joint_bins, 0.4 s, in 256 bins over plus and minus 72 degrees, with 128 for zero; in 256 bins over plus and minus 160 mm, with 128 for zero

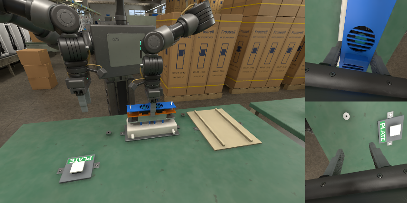R joints 128 41 -120 140 -67 16 112, 375 -272 187, 0 0 -100, 95 -30 0, 56. L joints 110 -3 -110 104 -64 14 89, 437 -14 121, 0 0 -100, -95 31 0, 57. Torso joints 692. Base. Camera 919 -281 472, -76 43 -48, 48 88 2

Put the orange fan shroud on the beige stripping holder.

128 128 128 128 128 128 128 131 138 130 133 129 126 138 129 110 127 128 128 128
